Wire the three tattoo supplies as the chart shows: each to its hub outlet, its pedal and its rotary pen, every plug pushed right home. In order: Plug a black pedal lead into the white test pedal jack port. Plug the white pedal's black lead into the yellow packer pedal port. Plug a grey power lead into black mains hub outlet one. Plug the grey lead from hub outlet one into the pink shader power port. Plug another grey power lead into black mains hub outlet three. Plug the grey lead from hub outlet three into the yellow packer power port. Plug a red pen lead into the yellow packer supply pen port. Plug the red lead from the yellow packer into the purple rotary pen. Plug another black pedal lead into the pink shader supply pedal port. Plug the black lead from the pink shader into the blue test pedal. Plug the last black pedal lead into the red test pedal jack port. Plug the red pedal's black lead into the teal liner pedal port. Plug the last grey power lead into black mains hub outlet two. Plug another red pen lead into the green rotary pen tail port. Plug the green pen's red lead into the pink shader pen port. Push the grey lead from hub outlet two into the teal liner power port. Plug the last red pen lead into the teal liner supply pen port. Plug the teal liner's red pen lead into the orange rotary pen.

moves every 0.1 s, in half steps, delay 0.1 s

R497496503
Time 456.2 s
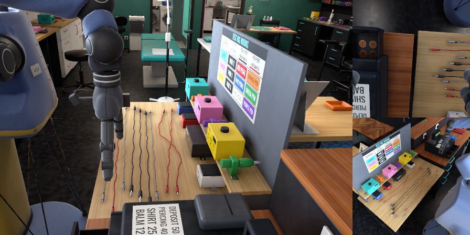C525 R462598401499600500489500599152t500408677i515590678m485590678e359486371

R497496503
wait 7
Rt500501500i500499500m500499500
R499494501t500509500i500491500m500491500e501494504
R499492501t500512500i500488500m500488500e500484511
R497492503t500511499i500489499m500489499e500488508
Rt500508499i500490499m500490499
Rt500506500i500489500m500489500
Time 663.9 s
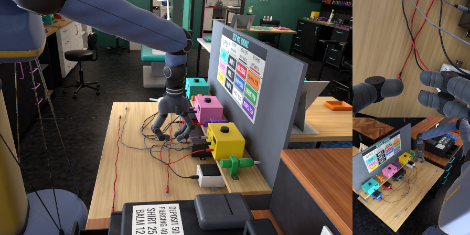C525 R501633472500600500596500527020t500478659i515520660m485521660e425502408

R488554435500534500500
R488570444500528500500
R489576453500520500500
R491566466499514499500e507512507
R493548479499510499500e509510508
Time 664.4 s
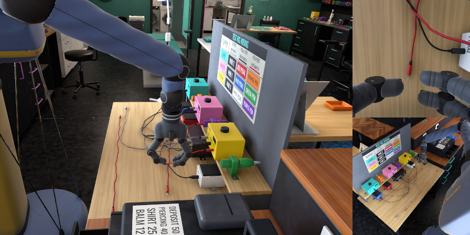C525 R499652457499600500600501502020t500478659i515520660m485521660e422506407

R496522493500504497500
R494506497
hold
hold
R499514504
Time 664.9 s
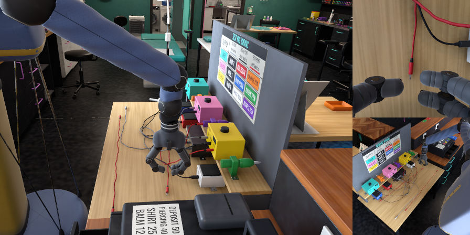C525 R498654456500600500600500502020t500478659i515520660m485521660e422507407

R500532508500502500500t500502499i500498499m500498499
R500554511500504500500t500502500i500498500m500498500
R499566513500504500500t500502499i500498499m500498499
R497564511t500504498i500497499m500496499
R496550507t500500501i500500501m500499500
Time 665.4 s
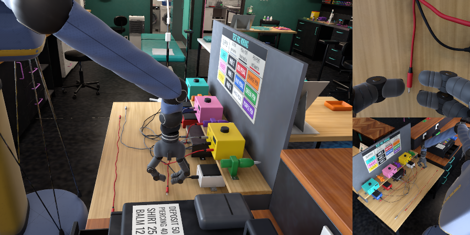C525 R499671459499600500600501499013t500482657i515518659m485517659e428513412

R496536504500502497500t500499501i500500501m500500501
R496526501e513512513
R497512500
R499500501500500500500m500501500
hold
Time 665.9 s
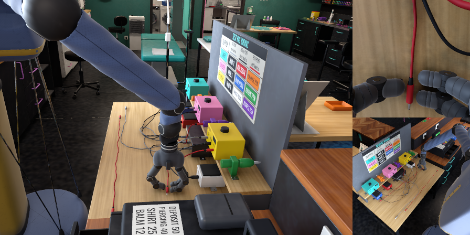C525 R498676459500600500600500498016t500480659i515518660m485518660e430516414

hold
R499496501
hold
Rt500505500i500495500m500495500
hold
Rt500505500i500495500m500495500
Rt500504500i500495500m500495500
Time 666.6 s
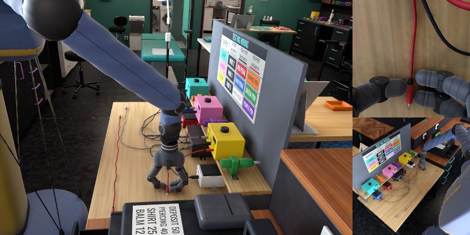C525 R498676459500600500600500498006t500485659i515513660m485514660e430516414

Rt500503500i500495500m500495500
Rt500498500i500495500m500498500
Rt500502499i500498499m500497499
Rt500504498i500498498m500497498
R497494506i500498498
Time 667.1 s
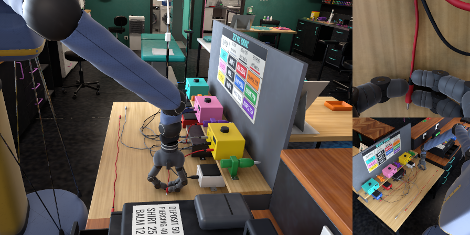C525 R498676459500600500600500498002t500486659i515510660m485511660e430516414

R497486517
R498476528500498500500m500497499
R499466535500492500500t500504498
R498452531500484500500i500497498m500496498
R497434517500474500500
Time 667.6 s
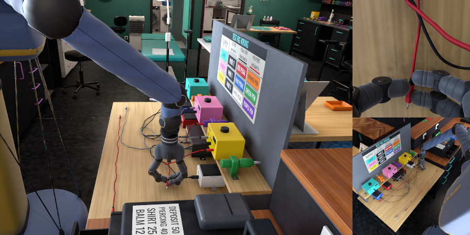C525 R498669466500600500600500504001t500487659i515510660m485511660e430514414

R497424503500466500500t500505497i500496498m500495498
R496422499500462500500
R493428496499462501500t500506496i500495497m500495497e483470483
R489436489497464500500e484472485
R483450478497464500500t500507496i500494497m500494497
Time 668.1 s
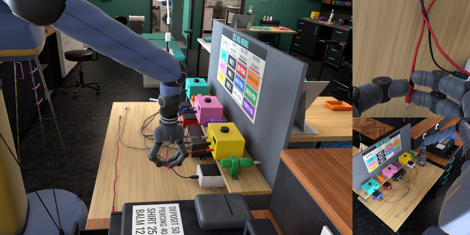C525 R497650465501600500593500537001t500487659i515510660m485511660e424505408

R475464471499464501500
R467476460499462501500t500508496i500493497m500493497
R461488451500462500500
R458498445500464500500t500509495i500493496m500492496
R460502447500464500500
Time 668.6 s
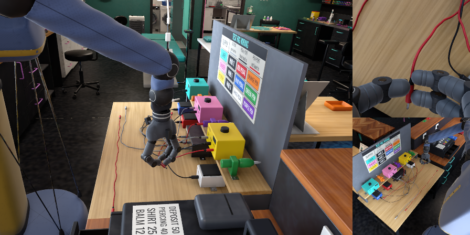C525 R489645453501600499575500567001t500487659i515509660m485511660e412502400

R470502451500464500500t500510494i500492495m500491495
R482496458499462499500
R497490469499462499500t500511493i500491495m500490495
R512484479499464499500
R528478488499464501500t500512492i500490494m500489494
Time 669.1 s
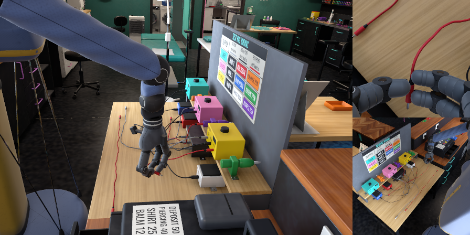C525 R487644442501600500544500590000t500487659i515509660m485510660e405501396

R541472498499464501500
R554466508499464499500
R562464513499462499500t500514492i500489494m500488494e544492523
R567462515499462499500e549492528
R570460514499464499500
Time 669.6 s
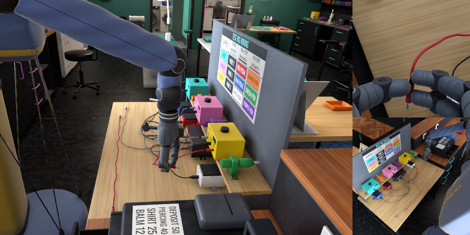C525 R504636444502600500511500599000t500488659i515509661m485511661e414500401

R568466516499464499500t500514491i500488493m500487493
R574472516499464499500
R577492513499472499500
R577522513499484499500
R565536510
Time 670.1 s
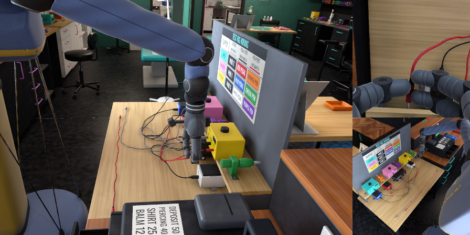C525 R524636448502600501486500599000t500488659i515509661m485511661e429501411

R552528509
R531512505
R511500503
hold
hold
